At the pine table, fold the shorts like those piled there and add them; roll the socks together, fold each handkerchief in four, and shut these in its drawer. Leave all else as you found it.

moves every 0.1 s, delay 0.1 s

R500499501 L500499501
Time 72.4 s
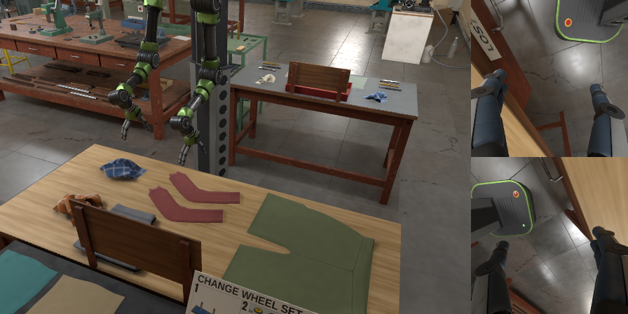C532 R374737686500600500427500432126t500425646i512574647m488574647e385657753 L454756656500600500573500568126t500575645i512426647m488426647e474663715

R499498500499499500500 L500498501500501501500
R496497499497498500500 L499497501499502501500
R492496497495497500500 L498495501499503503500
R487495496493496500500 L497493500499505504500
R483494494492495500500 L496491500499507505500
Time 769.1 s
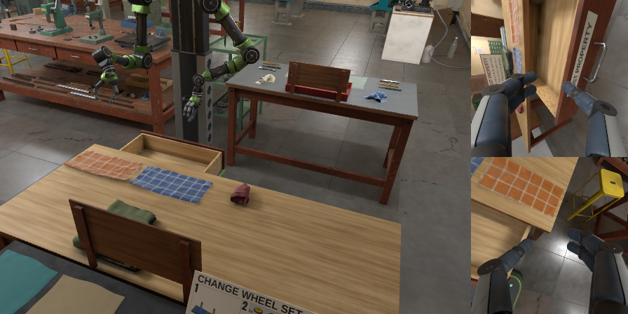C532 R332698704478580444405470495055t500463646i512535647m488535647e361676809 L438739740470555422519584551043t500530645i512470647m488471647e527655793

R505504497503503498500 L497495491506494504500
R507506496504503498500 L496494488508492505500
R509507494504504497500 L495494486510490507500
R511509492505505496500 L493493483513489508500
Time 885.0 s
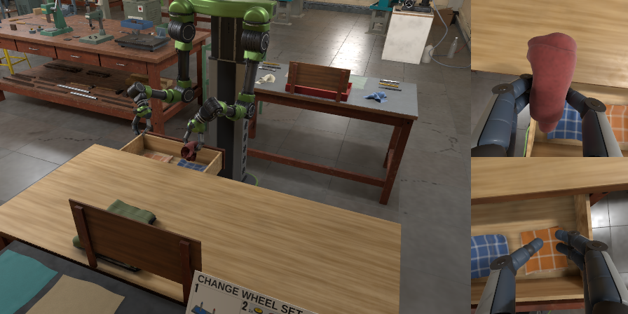C532 R378742694483590459407499537018t500481645i512517646m488517647e428718783 L453732639485587454406501534011t500513644i512485646m488486645e521716727

L474505532499501501500
L474506532
L474507532499501501500
L474508532499501501500
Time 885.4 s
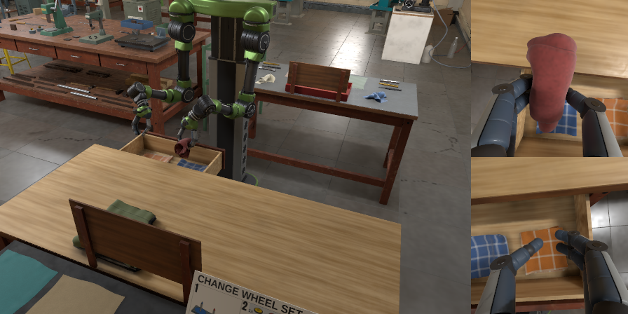C532 R378742694483590459407499537018t500481645i512517646m488517647e428718783 L443734650484587453406501535011t500513644i512485646m488486645e522717732

L475510531498501501500
L475511530
L475514529
L476518528
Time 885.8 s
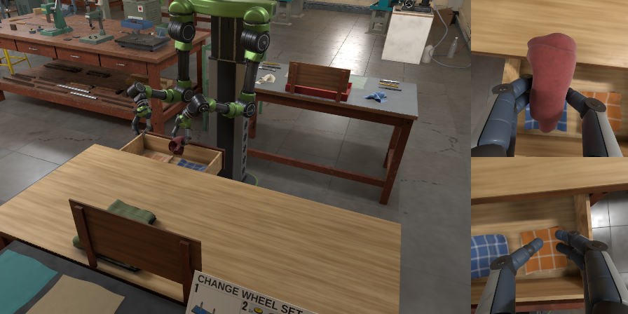C532 R378742694483590459407499537018t500481645i512517646m488517647e428718783 L434738661483586451406501535011t500513644i512485646m488486645e522717736

L478524523
L480529519
L483533515
L485536512
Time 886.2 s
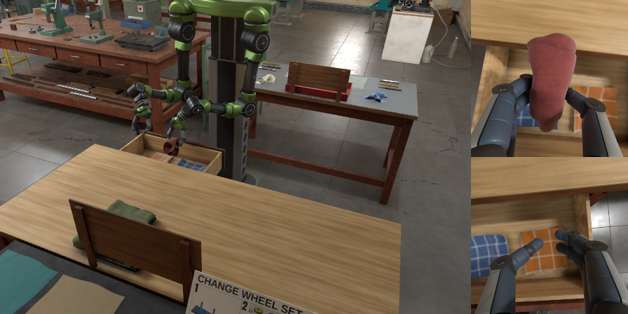C532 R378742694483590459407499537018t500481645i512517646m488517647e428718783 L426747668483586451406501535011t500513644i512485646m488486645e522717737

L488537508
L490538505499501501500
L493539501
L495540499
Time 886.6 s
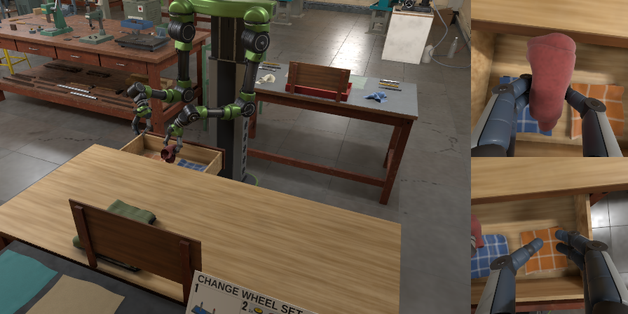C532 R378742694483590459407499537018t500481645i512517646m488517647e428718783 L422760671482585451407501536011t500513644i512485646m488486645e522717737

L496538496
L497536495
L497532493500500500500
L496529491
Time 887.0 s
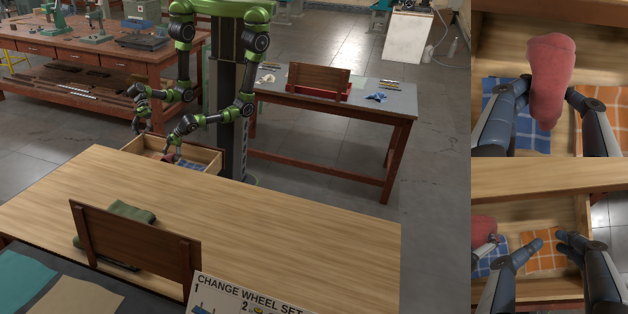C532 R378742694483590459407499537018t500481645i512517646m488517647e428718783 L420774669482585451407501536011t500513644i512485646m488486645e519717736

L495523488
L494518485
L494512483
L495508484
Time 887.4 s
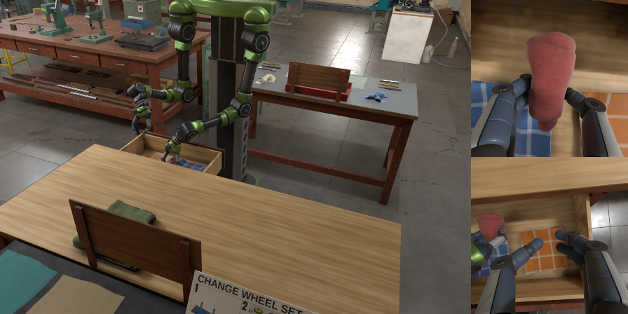C532 R378742694483590459407499537018t500481645i512517646m488517647e428718783 L418782665482585451407501536011t500513644i512485646m488486645e514716732

L495505485
L496503487
L496502489
L498501492
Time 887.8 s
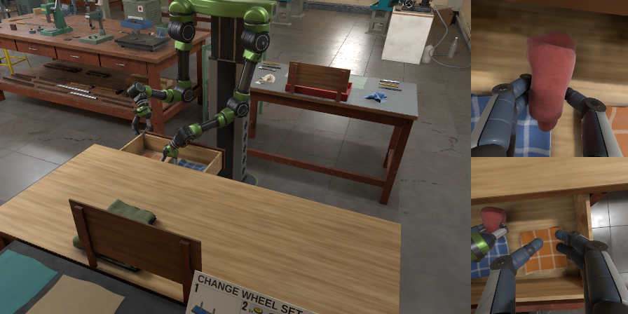C532 R378742694483590459407499537018t500481645i512517646m488517647e428718783 L416784660482585451407501536011t500513644i512485646m488486645e511715728

hold
hold
hold
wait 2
L499501501
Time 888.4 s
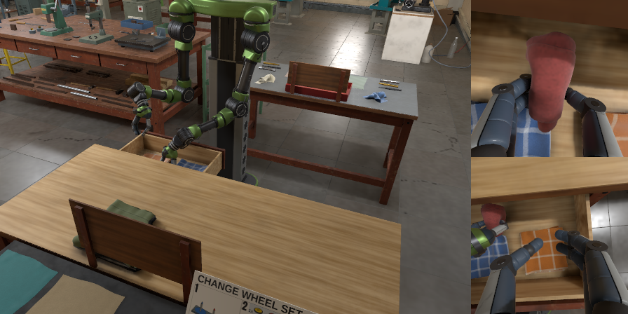C532 R378742694483590459407499537018t500481645i512517646m488517647e428718783 L415784658482585451407501536011t500513644i512485646m488486645e510714728

L497503501
L495506502
L493507503
L491508504
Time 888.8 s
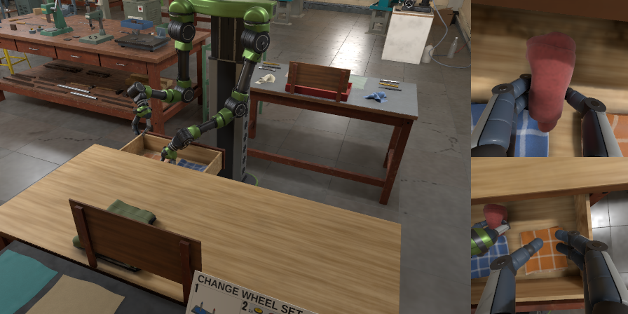C532 R378742694483590459407499537018t500481645i512517646m488517647e428718783 L414786658482585451407501536011t500513644i512485646m488486645e508714727

L490507504
L490507505
L490506504
L489505505
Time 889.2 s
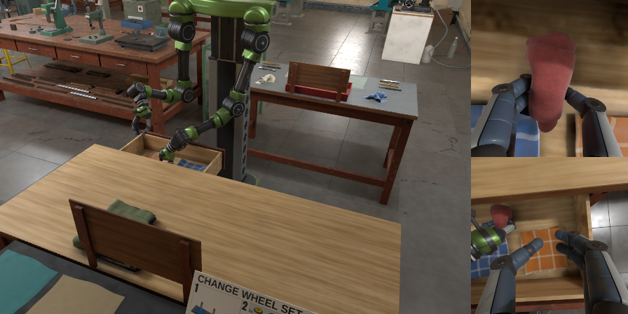C532 R378742694483590459407499537018t500481645i512517646m488517647e428718783 L410789660482585451407501536011t500513644i512485646m488486645e504712726

L489505505
L491503505
L493502503
hold
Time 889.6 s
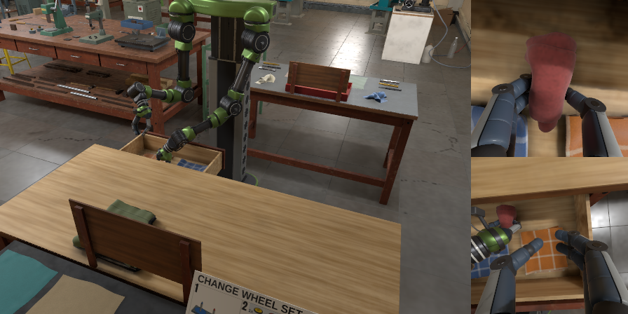C532 R378742694483590459407499537018t500481645i512517646m488517647e428718783 L406790661482585451407501536011t500513644i512485646m488486645e501711725

L499502502
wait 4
L501500501
L501499501t500501500i500499500m500498501
Lt500519503i500482502m500480503
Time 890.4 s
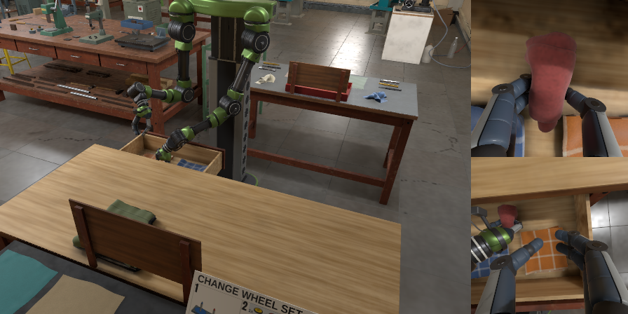C532 R378742694483590459407499537018t500481645i512517646m488517647e428718783 L406790661482585451407501536011t500513644i512485646m488486645e501711724

R501499500 L502499501t500535502i500469501m500469502
Lt500535500i500467500m500467500
Li500479499m500470498
Lt500509499m500477497
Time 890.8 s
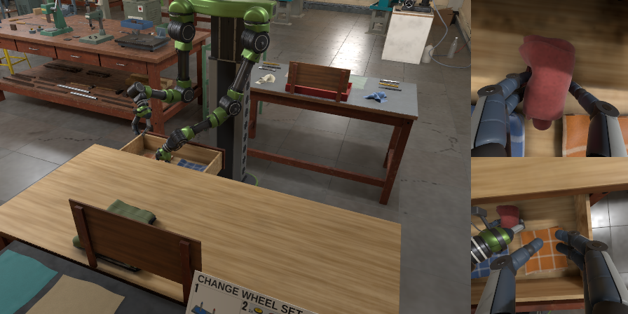C532 R378742694483590459407499537018t500481645i512517646m488517647e428718782 L406790661482585451407501536073t500547646i512455647m488458647e501711725

Lm500492499
Lm500502500
Lm500506501
Lt500497500i500502500m500504501
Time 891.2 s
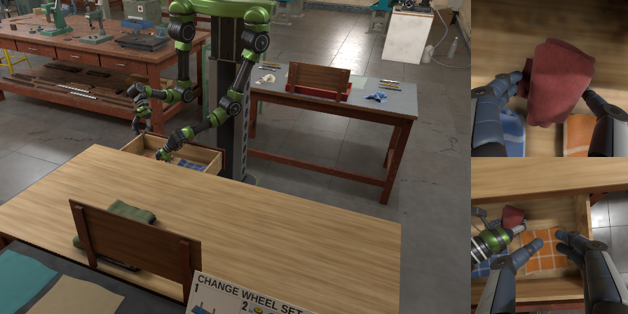C532 R378742694483590459407499537018t500481645i512517646m488517647e428718782 L406790661482585451407501536087t500552646i512450647m488446646e501711725

Lt500493500i500505500m500505501
Li500506500
hold
Lt500497500i500504500m500503500
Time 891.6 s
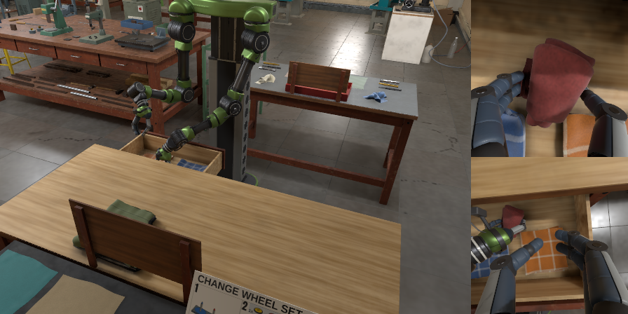C532 R378742694483590459407499537018t500481645i512517646m488517647e428718782 L406790661482585451407501536076t500546646i512455647m488451647e501711725

Lm500503500
hold
hold
Li500501500
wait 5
L501496501
L501493502
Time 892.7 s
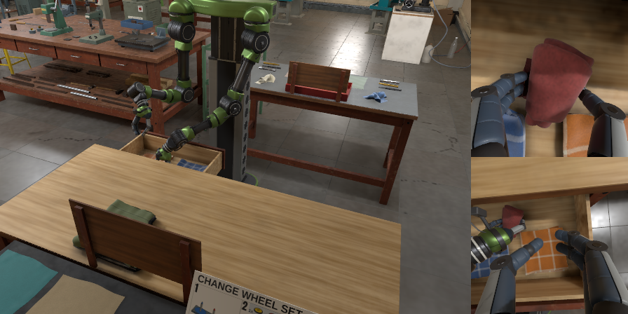C532 R378742694483590459407499537018t500481645i512517646m488517647e428718782 L406790661482585451407501536071t500544646i512458647m488454647e501711725

L502489504
L502486506
L503481508
L504477510
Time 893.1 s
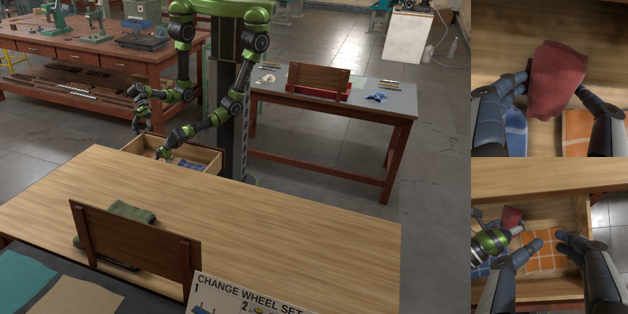C532 R378742694483590459407499537018t500481645i512517646m488517647e428718782 L406785663482585451407501536071t500544646i512458647m488454647e504712727

L506476512
L507476514t500508500i500492500m500496500
L508477516
L508478516
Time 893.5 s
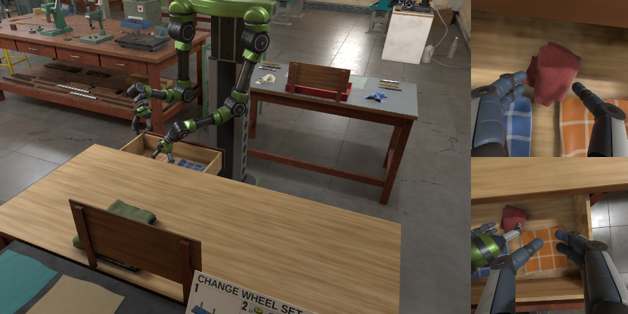C532 R378742694483590459407499537018t500481645i512517646m488517647e428718782 L408777667482585451407501536080t500549646i512453647m488451647e509714731

L506485512
hold
hold
L501499500
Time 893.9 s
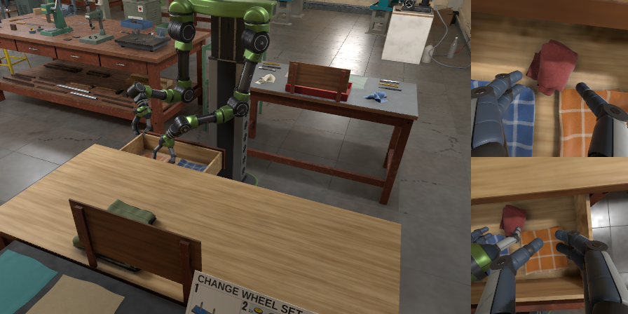C532 R378742694483590459407499537018t500481645i512517646m488517647e428718782 L410774670482585451407501536084t500551646i512450647m488450647e512715733

hold
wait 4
L503492506
L506484511
L508477514
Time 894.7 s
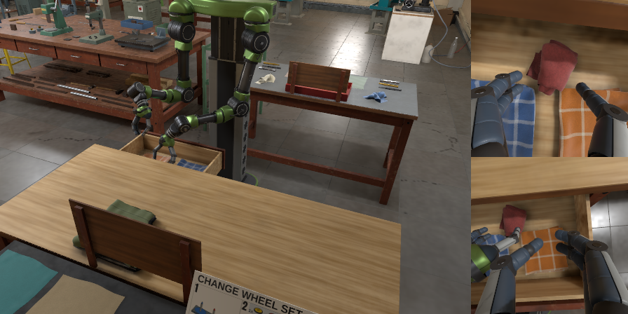C532 R378742694483590459407499537018t500481645i512517646m488517647e428718782 L411771672482585451407501536084t500551646i512450647m488450647e513716733

L508475514
L507474513
L506475512
L506474511
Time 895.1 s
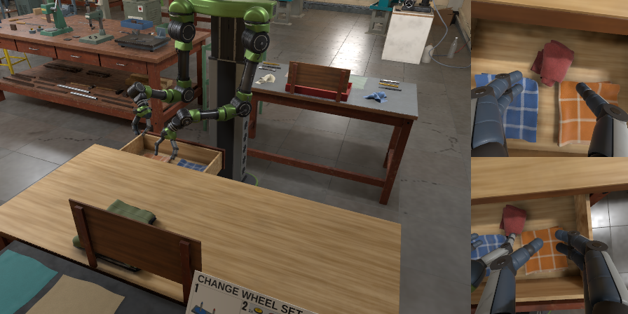C532 R378742694483590459407499537018t500481645i512517646m488517647e428718782 L413763676482585451407501536084t500551646i512450647m488450647e517717736

L506473510
L506474510
L506475509
L505477508
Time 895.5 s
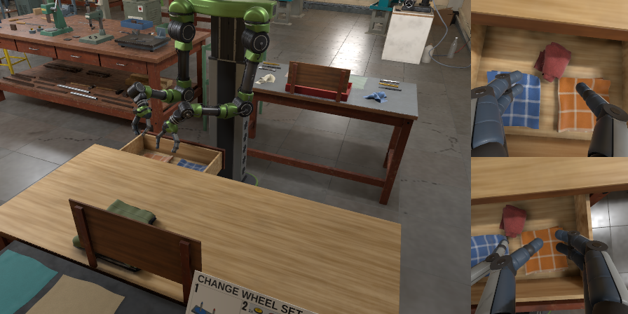C532 R378742694483590459407499537018t500481645i512517646m488517647e428718782 L415754680482585451407501536084t500551646i512450647m488450647e519717737

L504480506
L503484504
L502489503
L502493502
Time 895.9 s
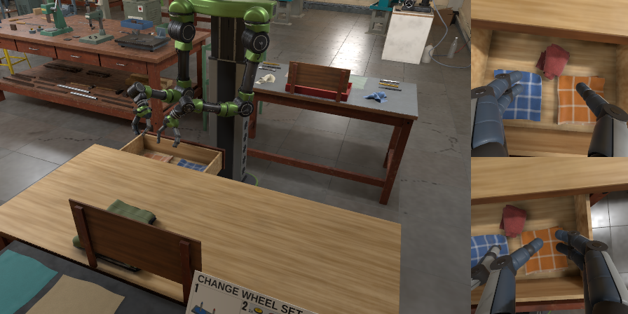C532 R378742694483590459407499537018t500481645i512517646m488517647e428718782 L416748681482585451407501536084t500551646i512450647m488450647e519717738

L501496501
hold
hold
L500501500t500497500i500504500m500503500
L500502500t500496500i500505500m500504500
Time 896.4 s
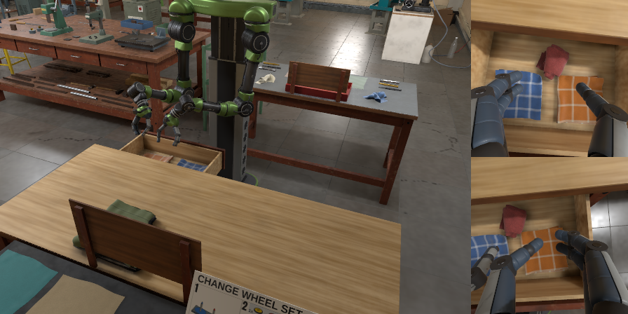C532 R378742694483590459407499537018t500481645i512517646m488517647e428718782 L416747681482585451407501536084t500551646i512450647m488450647e519717738

L499504500t500496500
L498505501t500496500i500505500m500504500
L497507501499500500500t500496500i500505500m500504500
L497508500499500501500t500496500i500505500m500504500
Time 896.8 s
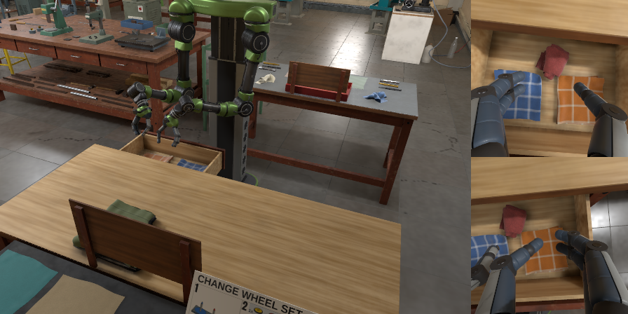C532 R378742694483590459407499537018t500481645i512517646m488517647e428718782 L415749681482585451407501536075t500547646i512456647m488454647e519717738

L496510499499500501500t500495500i500505500m500505500
L496511499499500501500t500496500i500505500m500505500
L494513499t500495500i500505500m500505500
L494514498498500501500t500495500i500505500m500505500
